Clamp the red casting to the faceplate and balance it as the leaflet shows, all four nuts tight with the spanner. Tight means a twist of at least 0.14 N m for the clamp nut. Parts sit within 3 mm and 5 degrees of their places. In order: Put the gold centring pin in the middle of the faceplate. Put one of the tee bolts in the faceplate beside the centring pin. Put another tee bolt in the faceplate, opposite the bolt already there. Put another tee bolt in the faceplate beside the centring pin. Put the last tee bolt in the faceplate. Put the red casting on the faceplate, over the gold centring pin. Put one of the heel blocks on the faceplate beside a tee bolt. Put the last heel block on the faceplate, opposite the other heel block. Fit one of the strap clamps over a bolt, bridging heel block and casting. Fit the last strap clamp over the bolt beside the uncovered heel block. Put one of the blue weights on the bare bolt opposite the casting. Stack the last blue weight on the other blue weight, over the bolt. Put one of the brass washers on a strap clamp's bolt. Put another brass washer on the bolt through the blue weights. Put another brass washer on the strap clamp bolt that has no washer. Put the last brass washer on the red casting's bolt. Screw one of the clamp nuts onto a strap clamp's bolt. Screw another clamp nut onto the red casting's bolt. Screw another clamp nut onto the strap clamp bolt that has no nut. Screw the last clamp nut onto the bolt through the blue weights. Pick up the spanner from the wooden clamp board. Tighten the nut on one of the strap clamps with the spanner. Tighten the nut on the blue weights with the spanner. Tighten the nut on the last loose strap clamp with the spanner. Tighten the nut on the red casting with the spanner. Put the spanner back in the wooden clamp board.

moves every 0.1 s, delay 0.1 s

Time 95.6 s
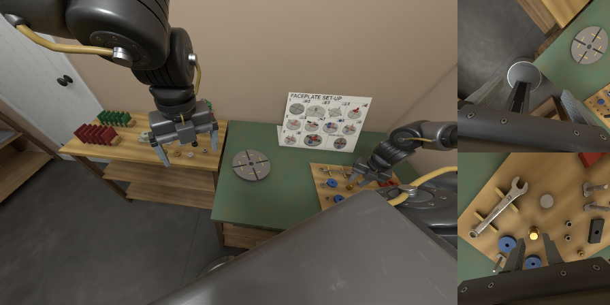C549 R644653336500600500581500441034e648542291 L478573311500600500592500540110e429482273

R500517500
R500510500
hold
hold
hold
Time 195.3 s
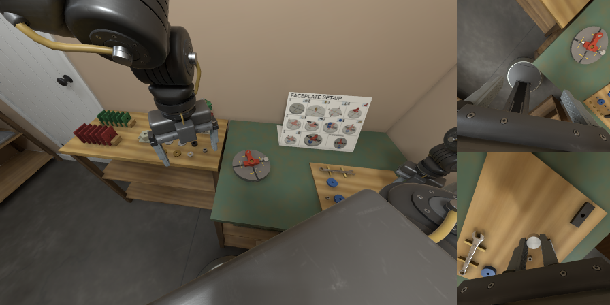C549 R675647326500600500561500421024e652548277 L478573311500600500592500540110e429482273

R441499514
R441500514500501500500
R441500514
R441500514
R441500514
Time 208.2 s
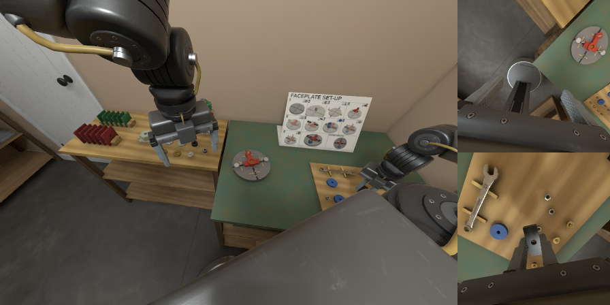C549 R640646323500600500563500423023e653551270 L478573311500600500592500540110e429482273

R445499529500508501500
R445499529500508500500
R445500529500507500500
R445499529500507500500
R445499529500507500500
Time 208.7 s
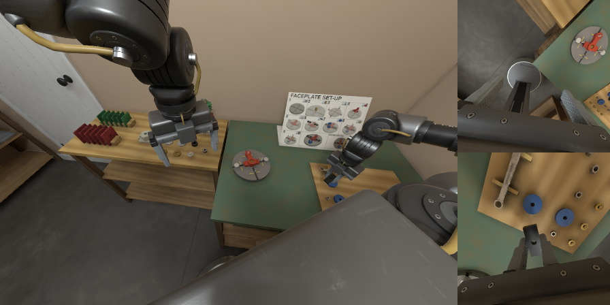C549 R611646339500600500552500415023e647553294 L478573311500600500592500540110e429482273

R445499529500508500500
R445500528500508500500e467502553
R446500528500507501500e463501550
R445499530500507501500e459498549
R446499529500507500500e457500544
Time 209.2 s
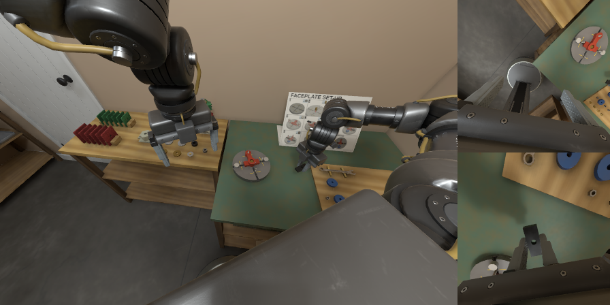C549 R583646353500600500541500409023e632554320 L478573311500600500592500540110e429482273

R446499528500507500500
R445499528500507500500
R446500528500508500500
R448500527501508500500e449497532
R453502525501507500500e452495526
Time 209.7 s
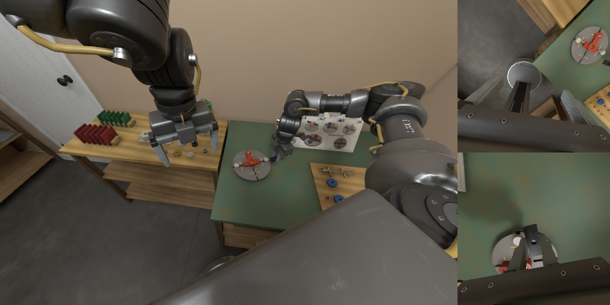C549 R557646368500600499529499404023e609555341 L478573311500600500592500540110e429482273

R467507517e465499517
R482513509500502501500e480506509
R495512503e491505504
Re498502501
R501500500501500500500
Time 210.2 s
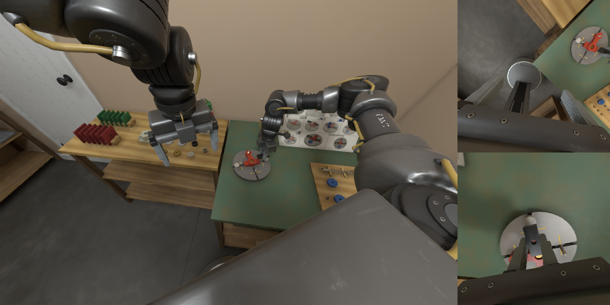C549 R545650374500600500523500403023e594556348 L478573311500600500592500540110e429483273

hold
hold
hold
R501502499
R501504499
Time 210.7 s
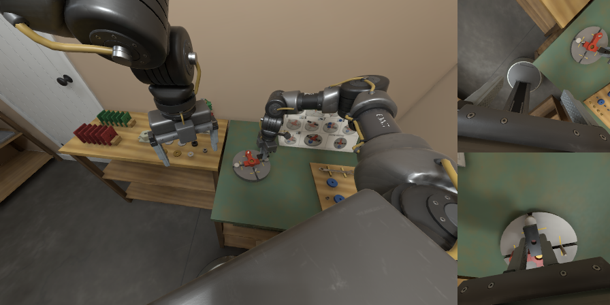C549 R545650374500600500523501403023e594555348 L478573311500600500592500540110e429482273

R501504499500501500500
R500503500
R500503500
R500503500
R500503500
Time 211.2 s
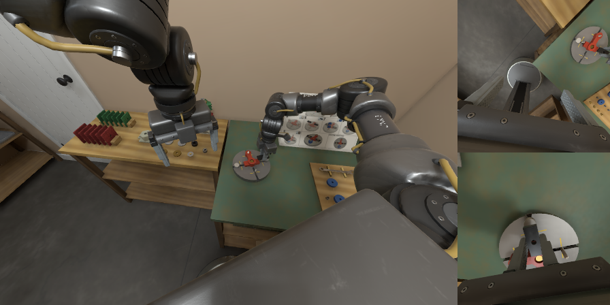C549 R546652374500600500523500403023e594556348 L478573311500600500592500540110e429482273

R500503500
R500504499
R500505499
R500505500
R500505500
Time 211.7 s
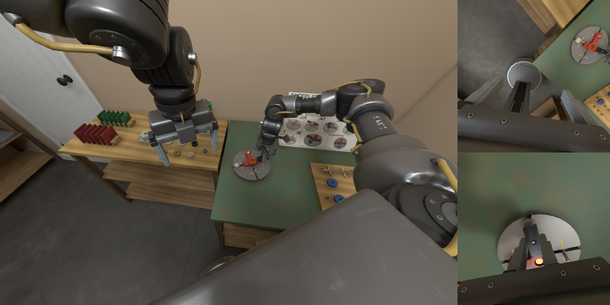C549 R546655374500600500523500403023e594558348 L478573311500600500592500540110e429482273

R500505500
R500505500
R500504500
R500503500
R500502500
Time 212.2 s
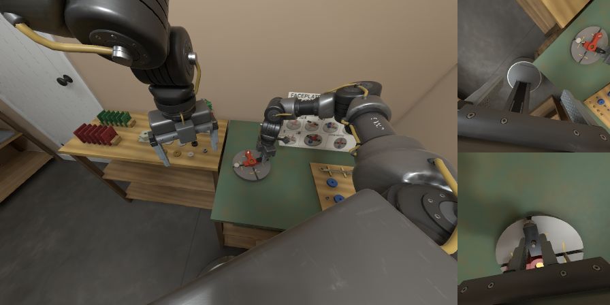C549 R546657374500600500523500403023e593559348 L478573311500600500592500540110e429482273

R500502500500500499511
hold
hold
hold
hold
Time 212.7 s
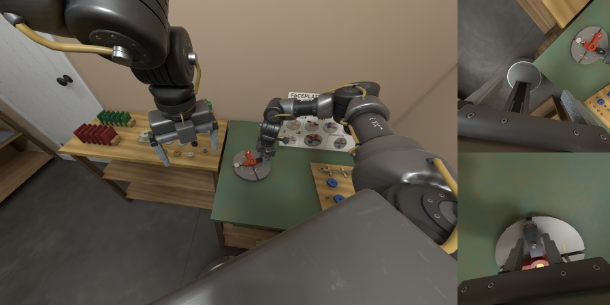C549 R546658374501600500523500403034e592560349 L478573311500600500592500540110e429482273

hold
hold
R499488500
R501476499500500501500
R507469496
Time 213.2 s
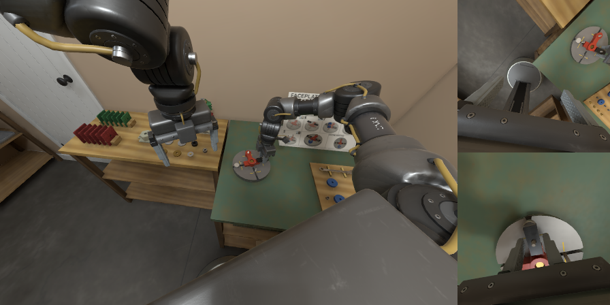C549 R545655374500600500523500403034e593559349 L478573311500600500592500540110e429482273

R517472491499501500500
R532482484499502500500
R546493479500503500500
R553499475500503500500
R555500474500503500500e548497467 Le499500500
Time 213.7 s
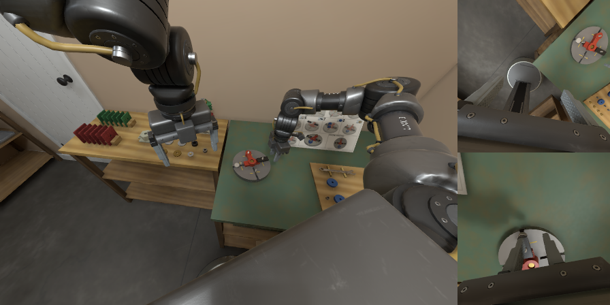C549 R560646367500600500520500402034e607553342 L478573311500600500592500540110e429482273

R555500474500503500500e547497463
R554500474500504500500e545499460
R553500474499504500500e541500459
R554500474499503500500
R555500474500503500500
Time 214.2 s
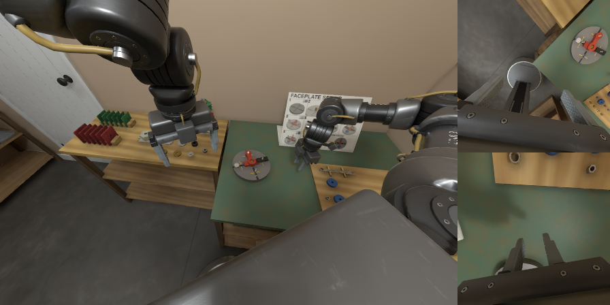C549 R587646355499600500514500401034e629553324 L478573311500600500592500540110e429482274

R555500474500503499500
R554500474500504499500
R553499474500504500500
R554500474500503500500
R554500474500503500500e518502450
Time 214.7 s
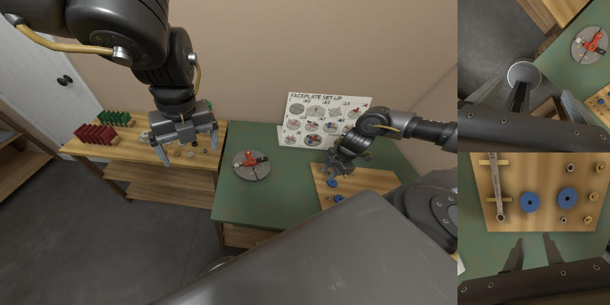C549 R614646342499600500508500400034e645553299 L478573311500600500592500540110e428482273

R554500474500503500500e515499455
R554500474500504499500e511495459
R554500475500503499500e508494463
R554499475500503499500
R555500474500503500500
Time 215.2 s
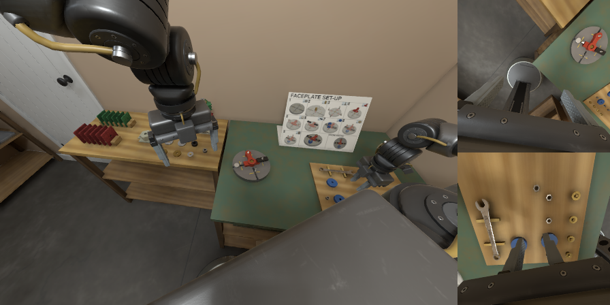C549 R638646330500600500503500400034e652552277 L478573311500600500592500540110e428482273

R555500474500504500500
R554500474500504500500
R554499474500504499500e502498481
R553499475500503499500
R554500475500503499500
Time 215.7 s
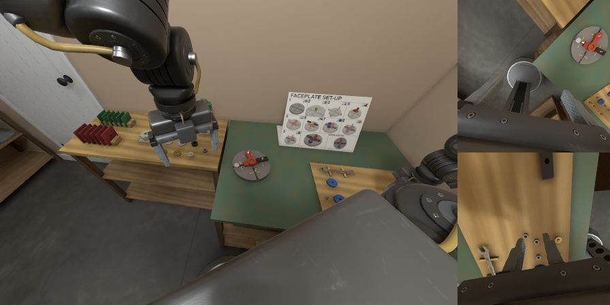C549 R665646317499600500497500400034e653550264 L478573311500600500592500540110e428482273

R555501474500503500500
R553503475500503500500
R547514478500503499500
R538525482500502499500
R523529489e497524514
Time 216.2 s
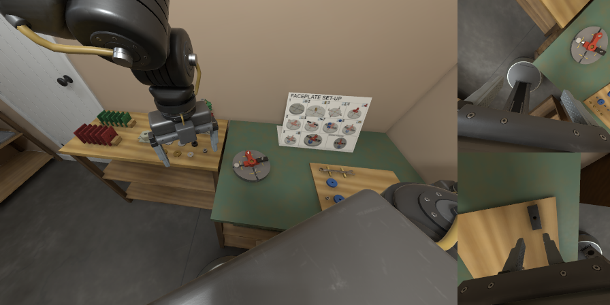C549 R691648305499600500492500400034e653550266 L478574311500600500592500540110e428483274

R511526495
R503517499
hold
R499500500
hold
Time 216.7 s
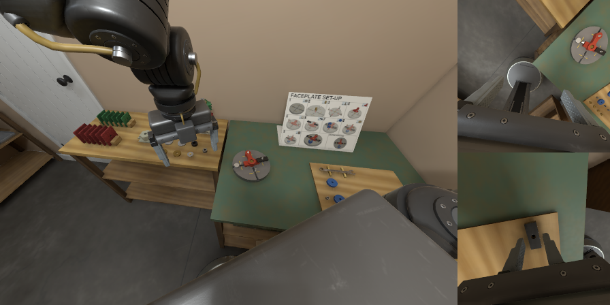C549 R698658302500600500492500400034e653558271 L478573311500600500592500540110e428482273

R500500500500501500500
R500500500
hold
R500503500
R500510500
